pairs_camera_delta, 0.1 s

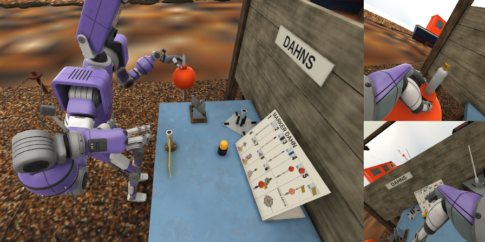R -153 15 522, 25 -27 93, 96 18 -20, 96, tips 15 -12 123, 21 106 124, 4 106 125, -13 107 122. L 13 -430 1386, 76 64 6, -47 61 -64, 38, tips 14 -19 124, 23 -72 125, 6 -73 125, -10 -43 56. Base. Camera 1658, -2 -71 -71

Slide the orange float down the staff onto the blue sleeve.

R: position x=+0 y=+0 z=+0 thumb thumb_x=+0 thumb_y=+0 thumb_z=+0 index index_x=+0 index_y=+0 index_z=+0 ring ring_x=+0 ring_y=+0 ring_z=+0 | L: position x=+0 y=+35 z=+34 rotation rx=-0.1 ry=-0.1 rz=+0.0 grip=-15 thumb thumb_x=+7 thumb_y=-39 thumb_z=-14 index index_x=-2 index_y=+19 index_z=-6 middle middle_x=-1 middle_y=+19 middle_z=-7 ring ring_x=+0 ring_y=+1 ring_z=+1 | base forward=+0 left=+0 turn_left=+0.0
